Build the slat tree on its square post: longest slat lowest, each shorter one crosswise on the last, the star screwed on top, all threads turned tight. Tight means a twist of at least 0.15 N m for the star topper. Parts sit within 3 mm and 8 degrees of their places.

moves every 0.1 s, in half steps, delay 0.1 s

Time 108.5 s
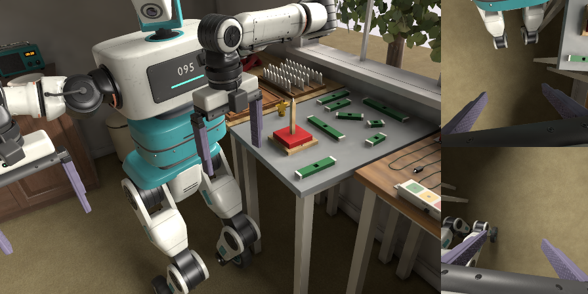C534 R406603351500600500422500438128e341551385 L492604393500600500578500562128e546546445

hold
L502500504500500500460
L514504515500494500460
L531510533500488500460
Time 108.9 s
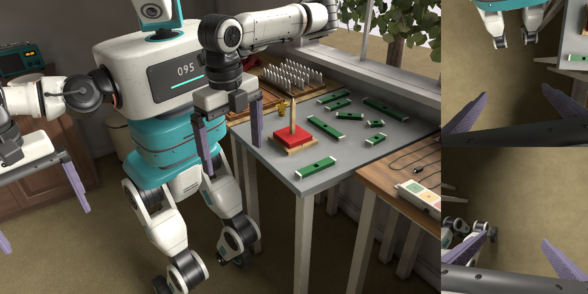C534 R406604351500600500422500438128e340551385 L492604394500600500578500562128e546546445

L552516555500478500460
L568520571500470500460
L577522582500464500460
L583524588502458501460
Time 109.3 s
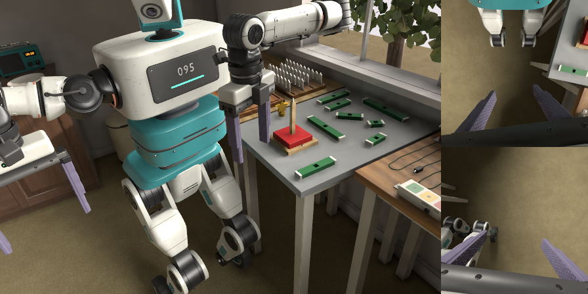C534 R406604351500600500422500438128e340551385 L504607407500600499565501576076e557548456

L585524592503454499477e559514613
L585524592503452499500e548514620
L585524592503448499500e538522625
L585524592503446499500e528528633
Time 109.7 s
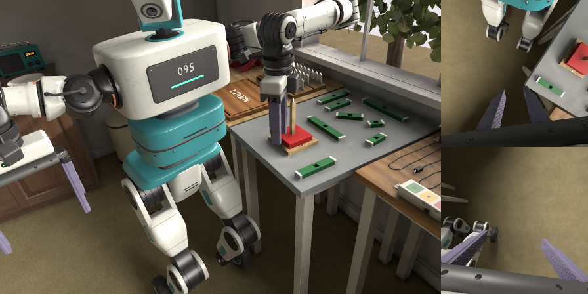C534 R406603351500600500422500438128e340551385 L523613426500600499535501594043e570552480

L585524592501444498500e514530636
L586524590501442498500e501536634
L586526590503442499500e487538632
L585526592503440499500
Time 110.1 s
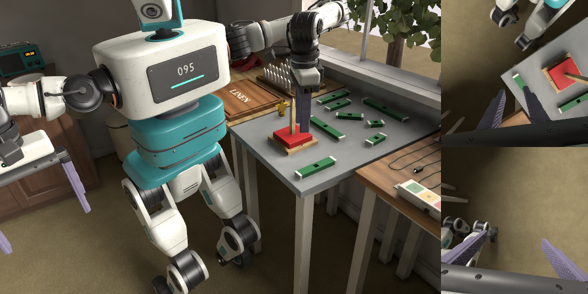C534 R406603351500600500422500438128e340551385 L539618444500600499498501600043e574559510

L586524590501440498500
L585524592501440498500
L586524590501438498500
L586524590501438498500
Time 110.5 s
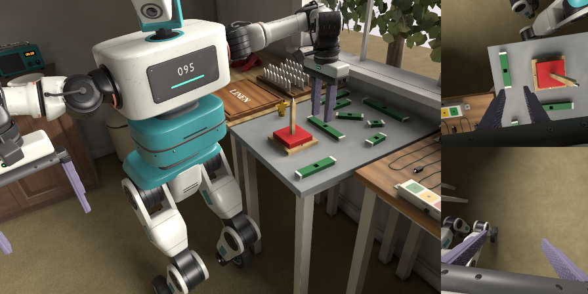C534 R406603351500600500422500438128e340551385 L560624466500600499449500586043e566568537

L586524590503440499500
L586524590503440499500
L588524592501440498500e453518548
L588524592499442497500e461518536
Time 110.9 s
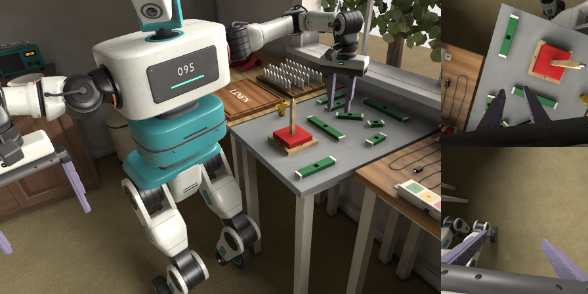C534 R406604351500600500422500438128e340551385 L579629486499600500416499554043e554573554

L586524590501444498500e471512524
L586526590501444498500e479508517
L587524589501446498500e490506508
L589524590501450498500
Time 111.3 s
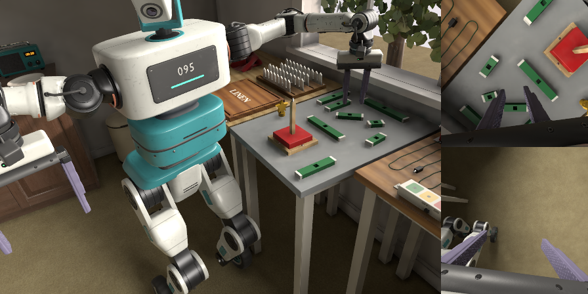C534 R406604351500600500422500438128e340551385 L597635506499600500401499514043e547576560

L589524590501452498500
L590524588501456498500
L588524587502458497500
L585528585502462497500
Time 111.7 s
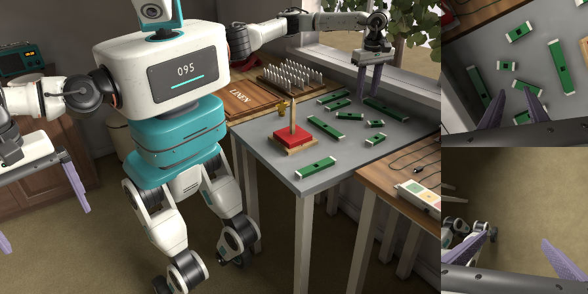C534 R406603351500600500422500438128e340551385 L616640525498600499402498479043e549576559

L567546568502472497500
L549562546501484498500
L529560522499492497500
L514546505
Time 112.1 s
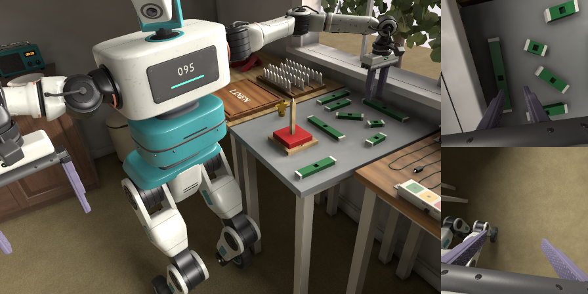C534 R406603351500600500422500438128e340551385 L629651539499600500408499461043e555574553

L504524498
L502506497
hold
hold
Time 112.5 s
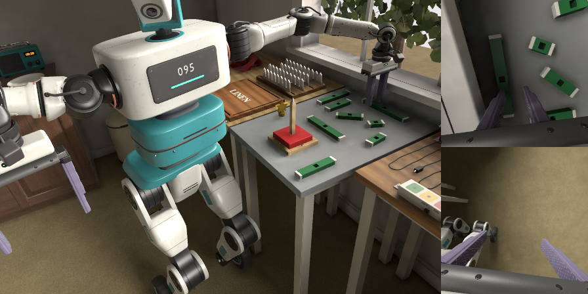C534 R406603351500600500422500438128e340551385 L629656539500600500408500460043e557574551

hold
L501500498
L502500497
hold
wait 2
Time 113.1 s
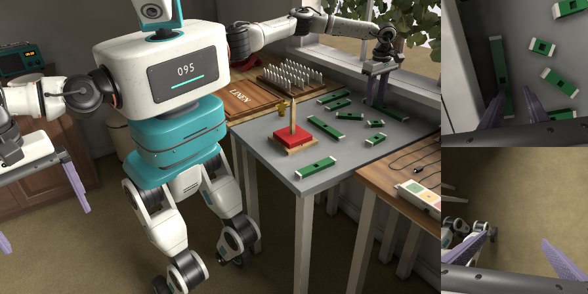C534 R406603351500600500422500438128e340551385 L630656538500600500408500460043e557574551

L508500503505500493500
L517502507506500487500
L519502511507500486500
L519502511506500487500e489508509
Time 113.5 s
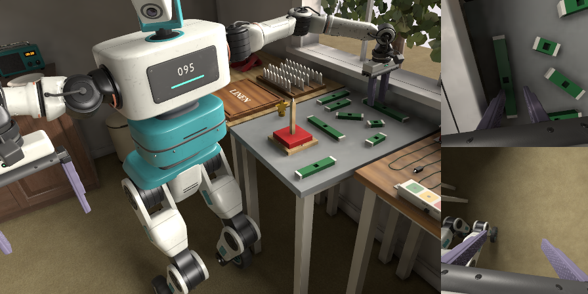C534 R406604351500600500422500438128e340551385 L632656539506600503408507461043e556574552

Re499498502 L514510507503500492500
L507520505
L503526502
L502526501
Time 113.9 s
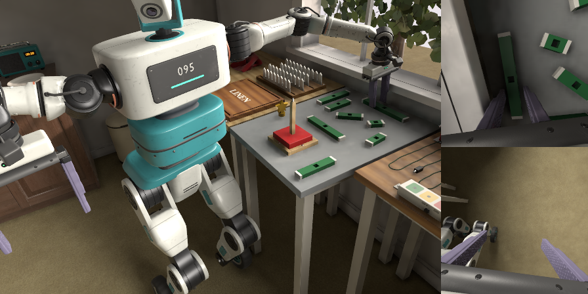C534 R406603351500600500422500438128e340551385 L634659541511599505409512461043e556574552

L497518498497500505500
L492508497495500511500
L491504496494500515500
L492504497494500513500
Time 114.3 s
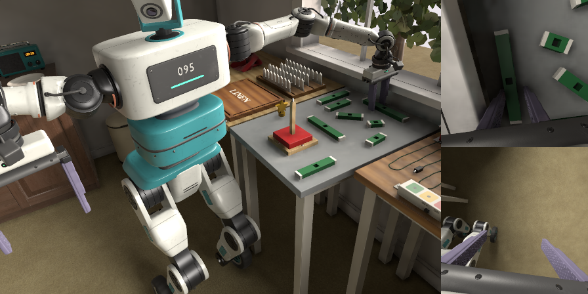C534 R406603351500600500422500438128e340551385 L634662541507600503408507460043e558574550

L495502497497500508500
hold
hold
hold
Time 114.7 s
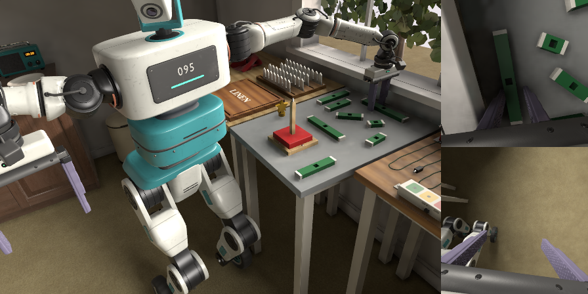C534 R406603351500600500422500438128e340551385 L633663540500600501408500460043e561574546

hold
hold
L501500503
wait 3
L500500500500500500460
L500500500500500500460
L500500500500500500460
hold
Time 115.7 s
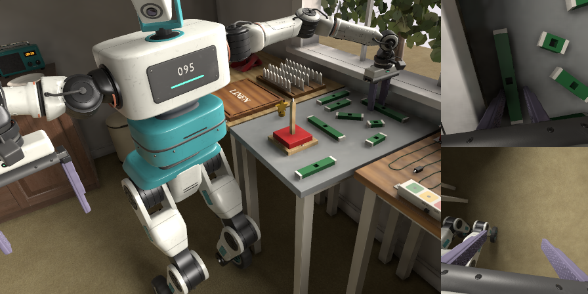C534 R406604351500600500422500438128e340551385 L633663540500600501408500460043e561574546

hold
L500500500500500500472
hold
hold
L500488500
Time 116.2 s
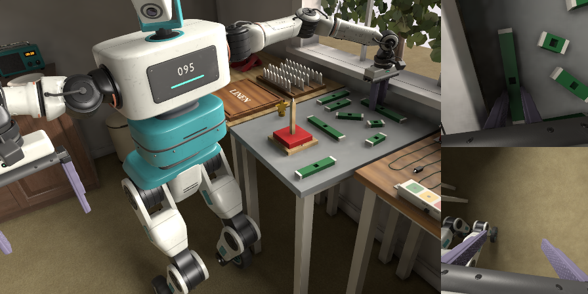C534 R406604351500600500422500438128e340551385 L633663540500600501408500460027e561574546

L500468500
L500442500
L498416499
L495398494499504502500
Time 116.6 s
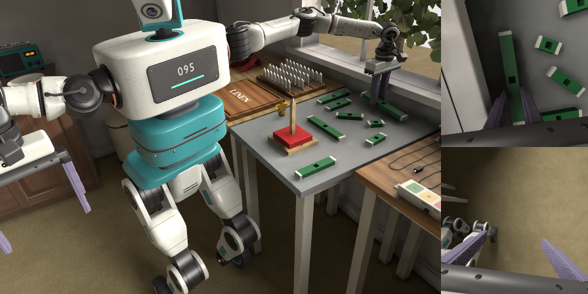C534 R406603351500600500422500438128e340551385 L633653540500600500408501460028e559573548

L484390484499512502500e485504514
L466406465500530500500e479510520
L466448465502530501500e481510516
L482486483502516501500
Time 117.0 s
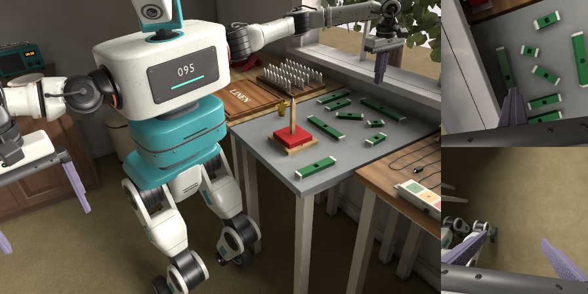C534 R406603351500600500422500438128e340551385 L628632535501600500404501474000e555574553

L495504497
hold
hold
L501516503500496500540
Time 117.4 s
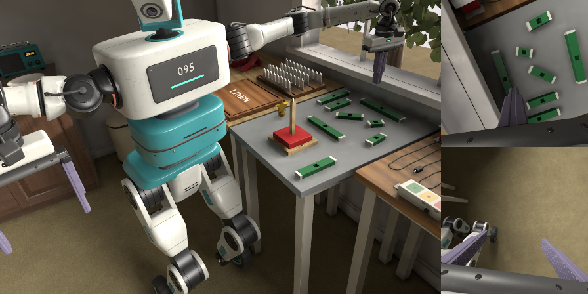C534 R406604351500600500422500438128e340551385 L627632534500600500403501477000e555575554

L503534509500492500540
L504554515500486500540
L506568516500482500540
L504572515500482500527
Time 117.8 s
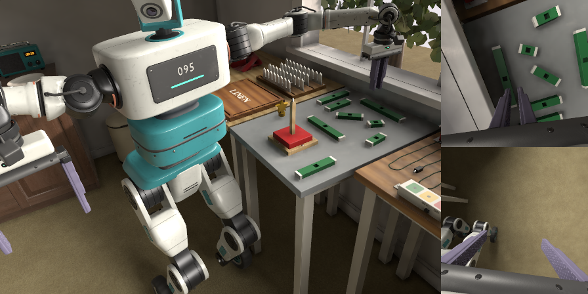C534 R406604351500600500422500438128e340551385 L628641537500600501405500470027e554575554

L504566512498486499500
L502552508498492499500
L501536506500496500500
L502516501
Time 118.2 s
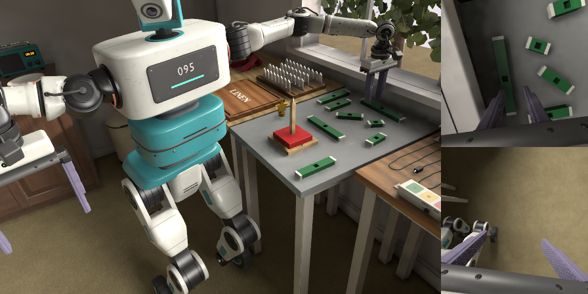C534 R406603351500600500422500438128e340551385 L628654539500600500408500461043e555575553

L502504501
L500500500
hold
L502500501
L513506506
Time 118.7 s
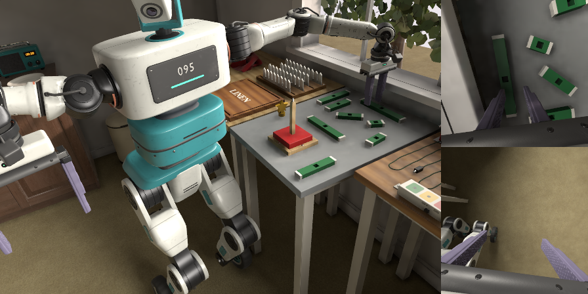C534 R406603351500600500422500438128e340551385 L628655539500600500408500461043e556575552

L522514510
L519520508
L508524503
L502526501
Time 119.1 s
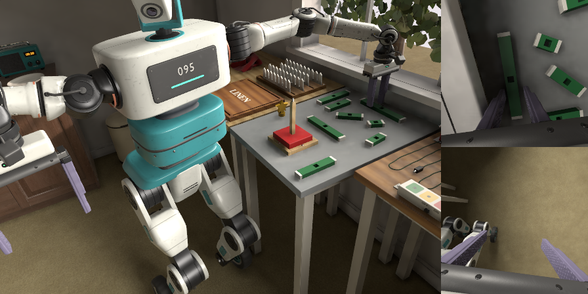C534 R406604351500600500422500438128e340551385 L632659541500600500408500461043e559574549

L500522500
L500514500
hold
hold
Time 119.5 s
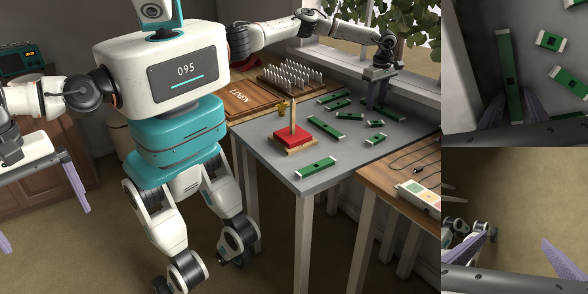C534 R406603351500600500422500438128e340551385 L632663541500600500408500461043e560574547

hold
hold
hold
L499500502
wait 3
L500500500500498500460
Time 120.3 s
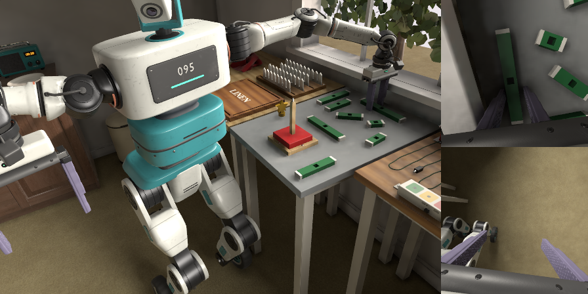C534 R406604351500600500422500438128e340551385 L632663541500600500408500461043e560574547

L500500500500498500460
L500500500500500500460
hold
L500500500500500500471
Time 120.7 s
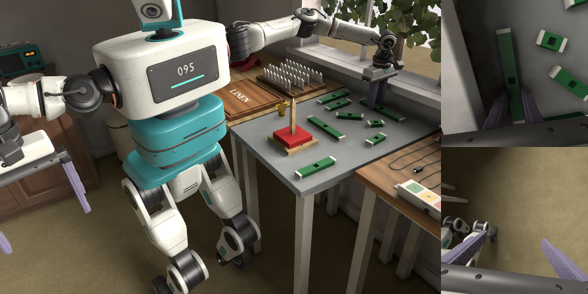C534 R406604351500600500422500438128e340551385 L632663541500600500408500461027e560574547

hold
L500488500
L500468500
L498440496500502500500
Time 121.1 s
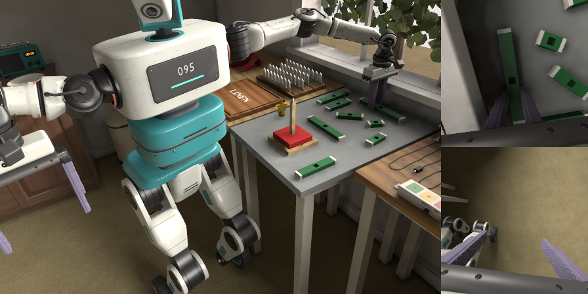C534 R406603351500600500422500438128e340551385 L632661541500600500408500460027e560574548

L493414493500506500500
L474408475500520500500e474512528
L449422448500544500500
L435440429502564501500
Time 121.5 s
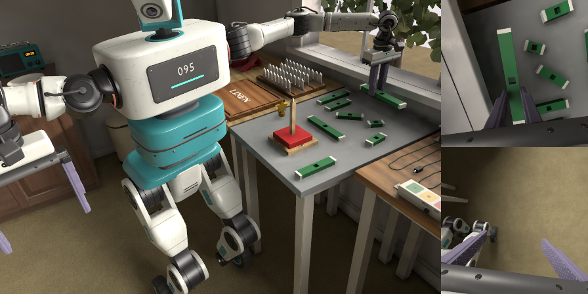C534 R406604351500600500422500438128e340551385 L628643537501600500404501471027e555575553

L430454425501572503500
L432464426501576503500
L434466430501578503500e490510508
L437468433499580504500
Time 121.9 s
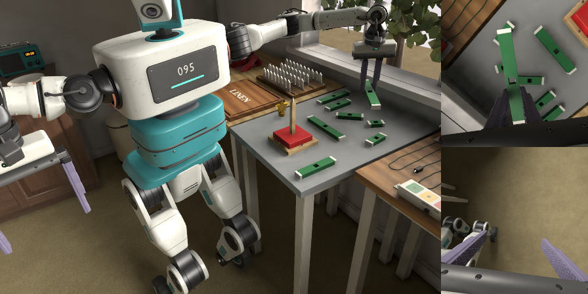C534 R406603351500600500422500438128e340551385 L613633521502600501403502525027e549577559

L440470435499578504500
L443470439501578503500
L444470440501578503500
L444470440501578503500
